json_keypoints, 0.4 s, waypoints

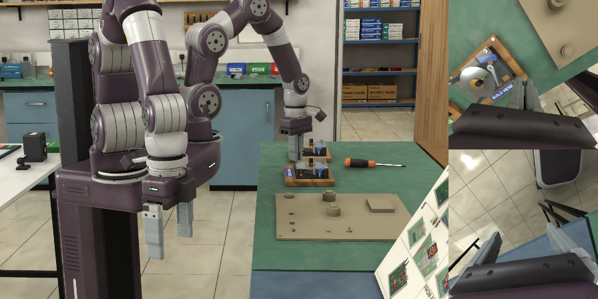R 285 -382 139, 0 0 -100, 0 100 0, 94. L 252 454 90, 1 -1 -100, -46 -89 0, 8. Base. Camera 770 -1222 529, -40 89 -23, 91 41 -2
{"right": {"points": [285.0, -382.1, 259.1, 284.8, -438.8, 139.0, 284.8, -324.8, 139.3]}, "left": {"points": [251.3, 454.9, 210.0, 245.5, 441.9, 90.0, 258.4, 466.7, 89.9]}, "base": [0.0, 0.0, 0.000]}

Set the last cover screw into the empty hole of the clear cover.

{"right": {"points": [284.9, -381.5, 259.3, 284.8, -438.4, 139.3, 284.7, -324.4, 139.4]}, "left": {"points": [221.5, 557.1, 213.8, 224.5, 545.0, 93.8, 217.7, 569.7, 93.8]}}
